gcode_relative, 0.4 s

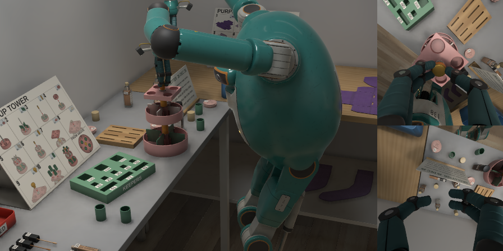R 341 -336 307, -1 0 -100, 5 100 0, 30, tips 0 -24 130, 12 23 131, -12 23 131. L 378 16 253, 1 0 -100, 30 -95 0, 17, tips 0 17 145, 12 -17 146, -12 -17 146. Base. Camera 293 1792 914, 0 -91 -42, -100 2 -4

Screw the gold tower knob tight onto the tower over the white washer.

T1 G91 G1 X0.0 Y0.0 Z0.0 A0.0 B0.0 C0.0 S29.3
T2 G91 G1 X-0.9 Y0.1 Z-0.3 A-0.1 B0.0 C-45.8 S2.4
